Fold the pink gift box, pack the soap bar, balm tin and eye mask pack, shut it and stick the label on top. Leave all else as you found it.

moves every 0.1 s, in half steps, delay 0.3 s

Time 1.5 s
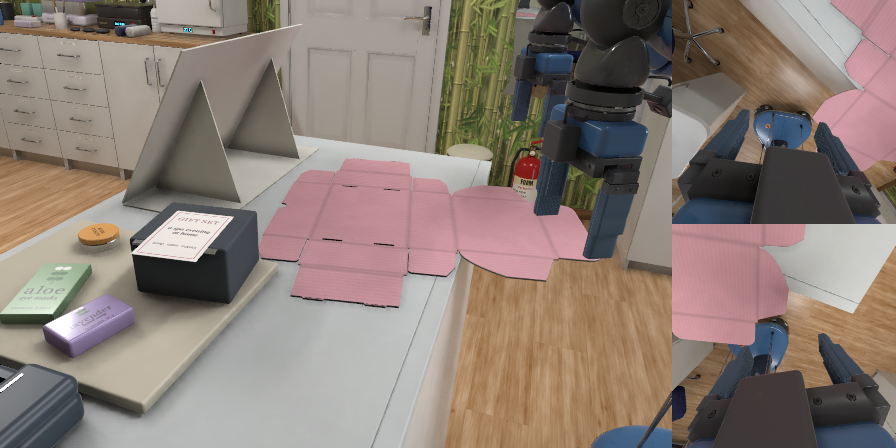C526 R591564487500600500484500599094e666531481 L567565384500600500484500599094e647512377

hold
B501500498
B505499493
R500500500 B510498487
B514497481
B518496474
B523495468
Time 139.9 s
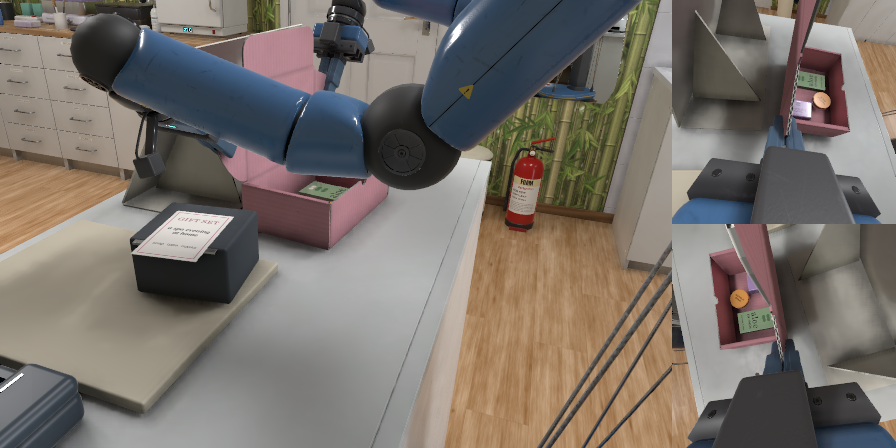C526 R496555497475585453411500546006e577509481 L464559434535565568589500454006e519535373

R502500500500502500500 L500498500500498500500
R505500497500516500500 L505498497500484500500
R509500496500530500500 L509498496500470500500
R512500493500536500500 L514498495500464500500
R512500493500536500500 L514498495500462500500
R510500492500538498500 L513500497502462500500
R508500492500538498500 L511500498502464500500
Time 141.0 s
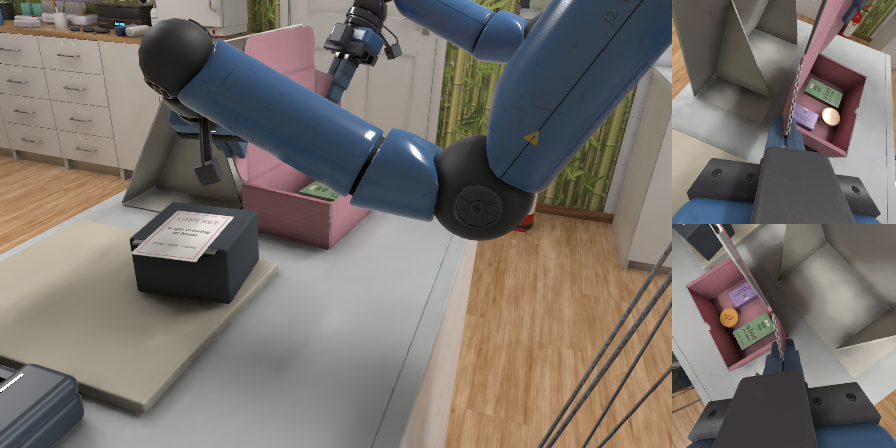C526 R499555495459585466436500577006e588526473 L467559433506564576600500492006e537546368

R505500489500536500500 L512498503500464502500
R503500488500536500500 L512500503500462502500
R503500486500536498500 L511500505500462500500
R503500486500538500500 L511500505500464500500
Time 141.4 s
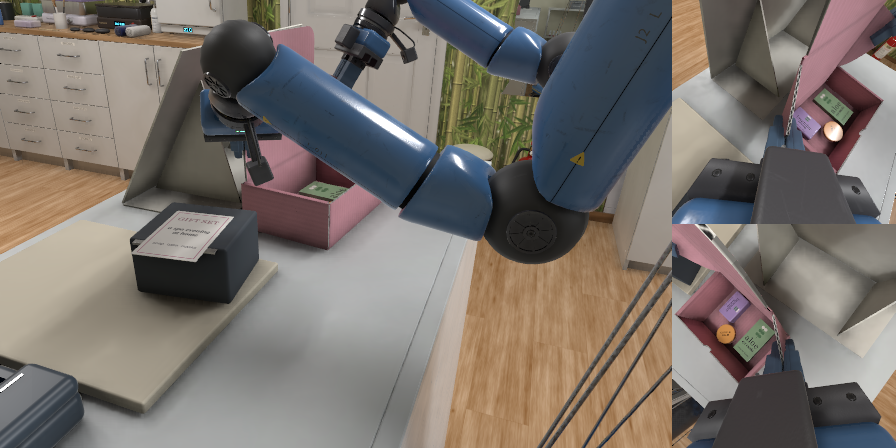C526 R500555493451585479460500592006e593533467 L470559434485564575598499520006e549550365

R501500488500536500500 L511500507500464500500
R499500487500536500500 L511500507500464500500
R499500487498536500500 L511500507500464500500
R499500487498536500500 L510500509500464500500
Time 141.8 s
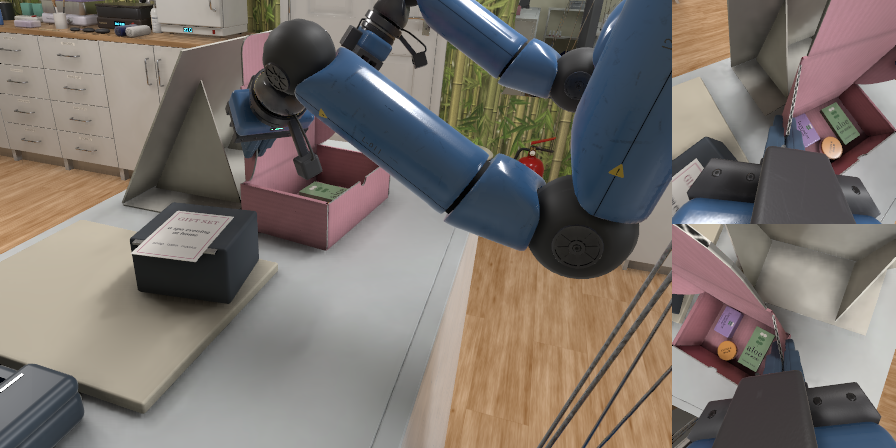C526 R501555490447584496491500600006e598539460 L472559435462564566586500550006e562553363

R499500487500536500500 L508500508500464500500
R497500487500536500500 L508500508500464500500
R497500489500536500500 L508500510500464500500
R497502489500534502500 L506500508500466502500
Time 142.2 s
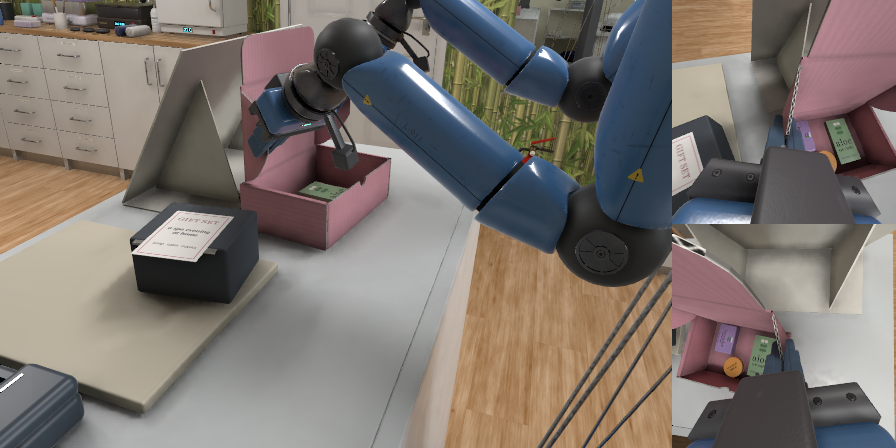C526 R501555488447585508516500599006e599540456 L474559436447564555572500570006e566553362

R505506489505520512500 L510506502505480512500
R515510489511506521500 L514510495513494522500
R521514489514500528500 L517512490514500526500
R521516489514500528500 L517512490514500528500
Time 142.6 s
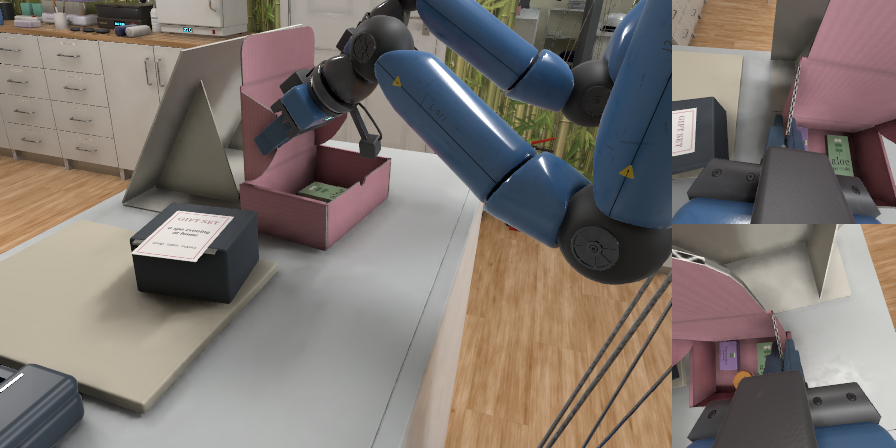C526 R500556485451584524544500590006e600542451 L476559438432563537548500588006e568553361

R519518490514500528500 L514514491514498528500
R516518492514500528500 L512516493514498528500
R514520493514500528500 L510516494514500528500
R514520493514500526500 L510516494514500526500
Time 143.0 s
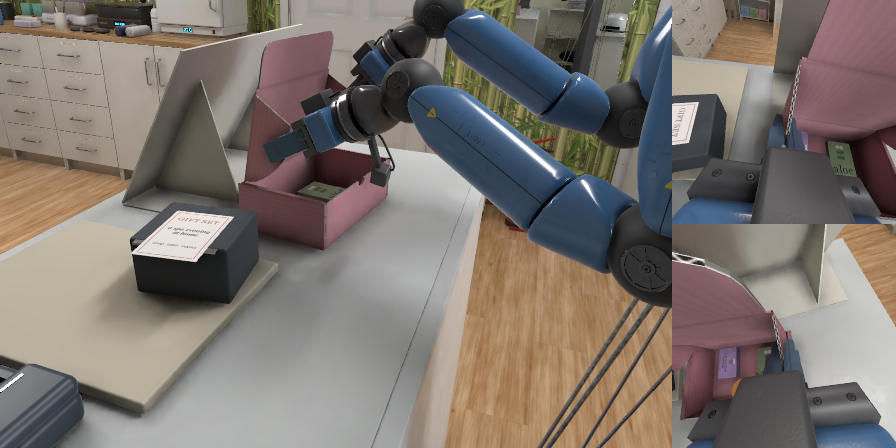C526 R504558483437571532545500589006e612548446 L479561437421545542548500588006e576554353

R516520494512500526500 L510516494513498524500
R514520495513500524500 L510514494511498523500
R509516496510500517500 L507512498508500516500
R505510497504500507500
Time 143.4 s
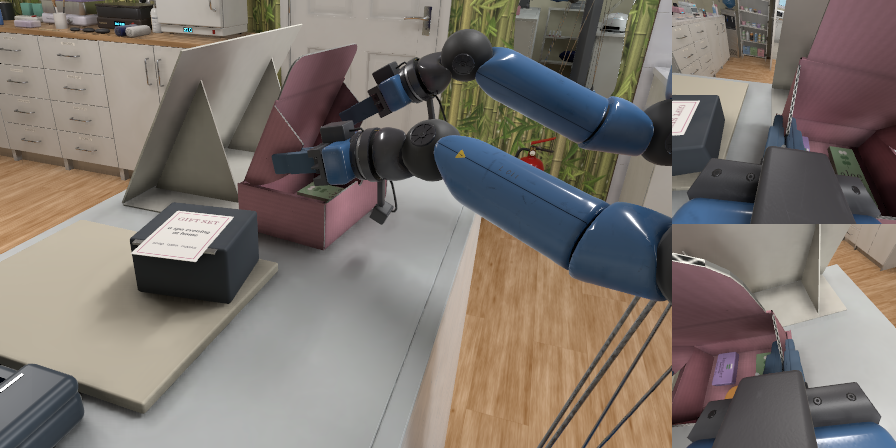C526 R507562481423549539545499589006e630553441 L482565435414520546547500588006e582552344

hold
R502504500
hold
hold
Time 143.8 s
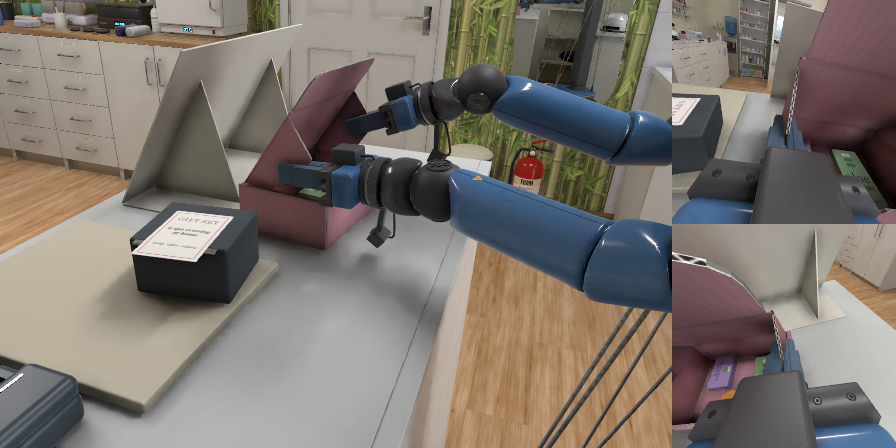C526 R509564481418539542545499589006e634553440 L483567435412508547547501588006e582552344

hold
L502498499
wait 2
L500500500
hold
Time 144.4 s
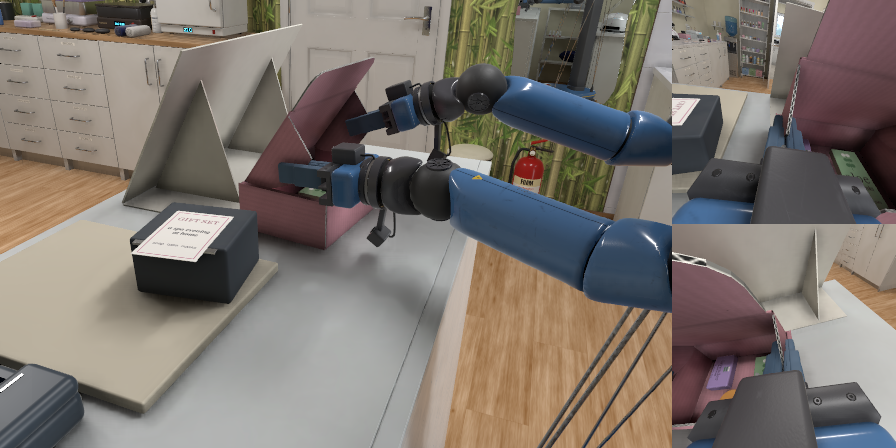C526 R509564481418539542545499589006e634553440 L483567435412509547547501588006e582552343

R500500500500500500500
hold
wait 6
R500500500500500500518
hold
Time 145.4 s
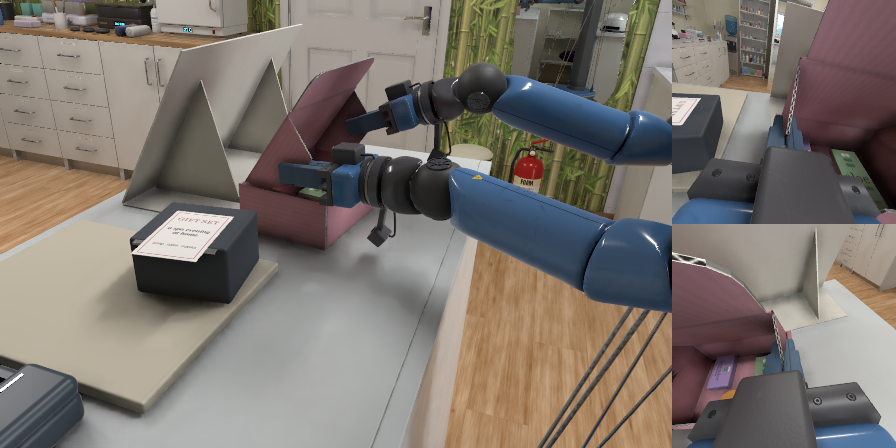C526 R509564481418539541545499589006e634553440 L483567435412509547547501588006e582552343

L500498500500500502500
hold
hold
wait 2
R516492492
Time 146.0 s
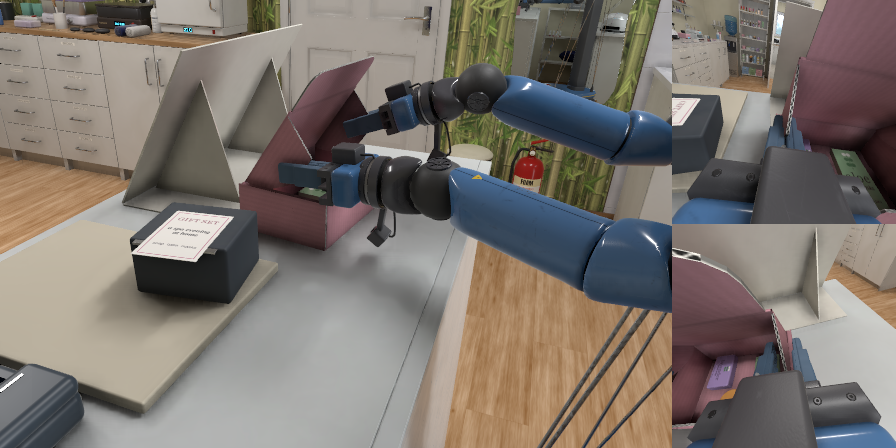C526 R508564480418539541545499589024e634553440 L483567435412509547547501588006e582552343

R540484481500502500500
R552478471
R555474468500502502520
R549466469
R539454468500500500528
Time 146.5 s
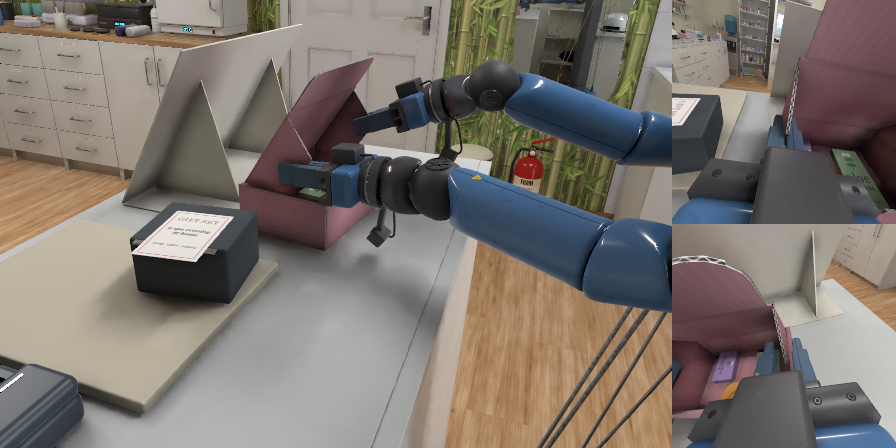C526 R515561477418539542545499589024e641554439 L483567435412509547547501588006e582552343

R526446467509490490500 L500500500
R520442468523476475500
R513440470534464463500
R503436472537456458500
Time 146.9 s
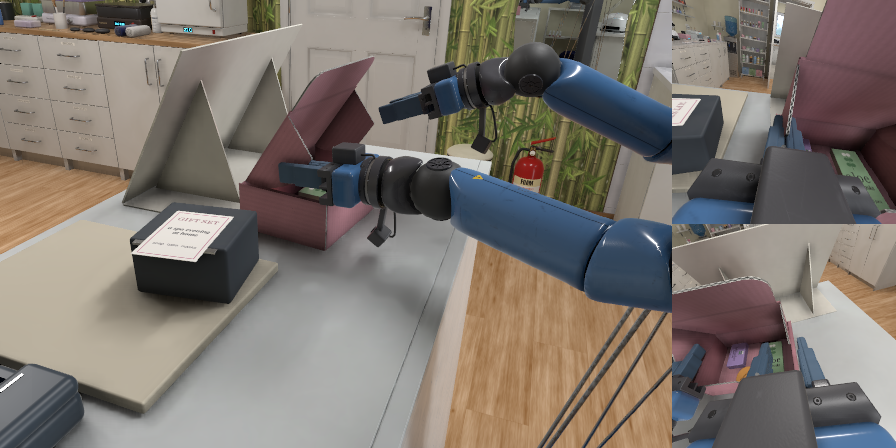C526 R524553471418539542545498589044e647554438 L483567435412509547547501588006e582552343

R490434475540452454500
R478436478540452452500
R469438482540452452500
R464438485540452452500
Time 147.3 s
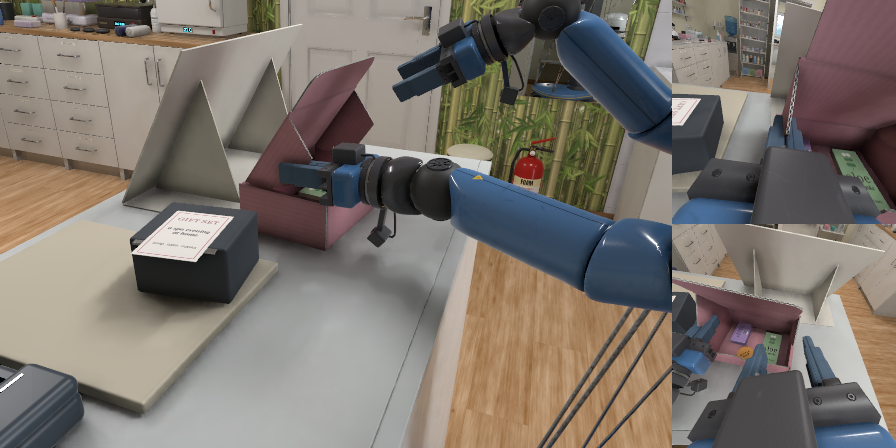C526 R526540464421553531514467593052e641554439 L483567434412509547547501588006e582552343

R455448489540454454500
R444460495540454454500
R436476501537456456500
R435490507534460461500
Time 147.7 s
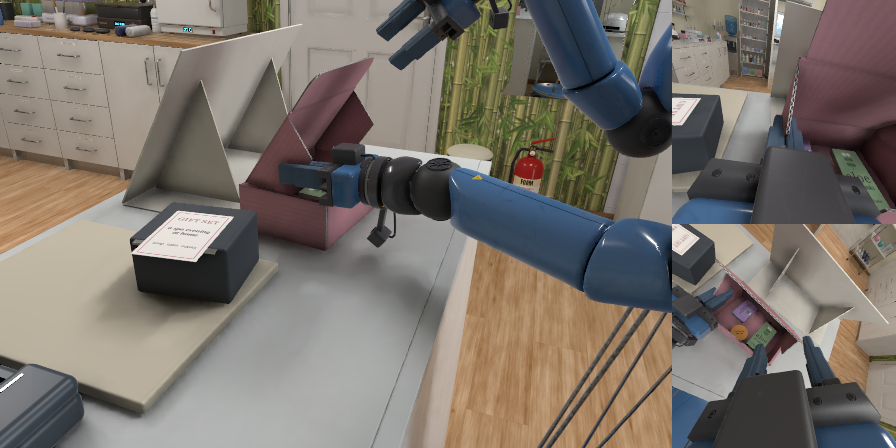C526 R520527460433570524467443575052e613549442 L483567435412509547547501588006e582552343

R440510508525472473500
R453532509511488488500
R474540506
R498532500498500500500
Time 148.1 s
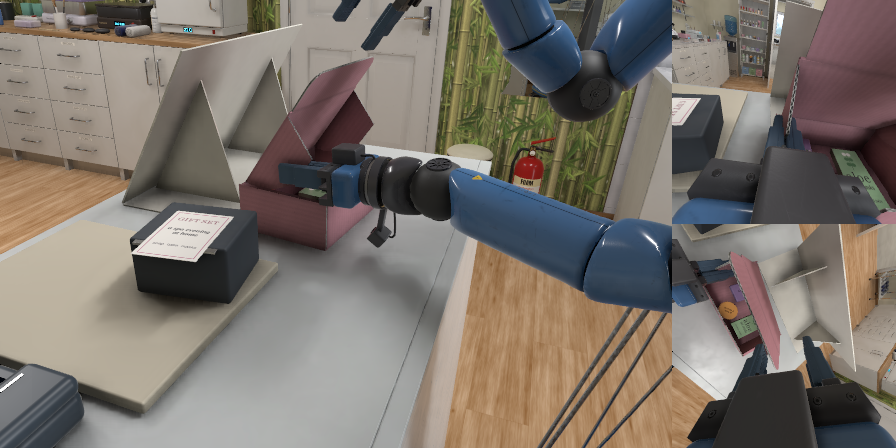C526 R506523461449582526430443543052e589536442 L483567434412509547547501588006e582552343

R514528493
R519528490
R519530490
R514536491
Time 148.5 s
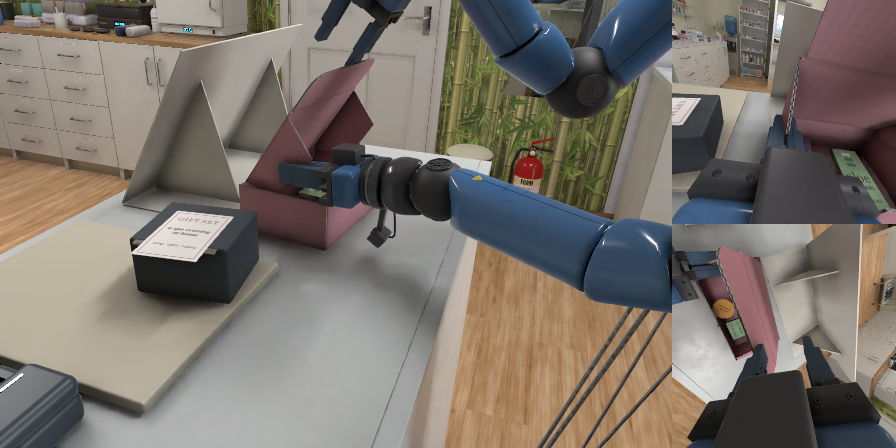C526 R501530461452584526426445540052e588535442 L483567434412509547547501588006e582552343

R510540494
R505542497
R500542500
R495540503
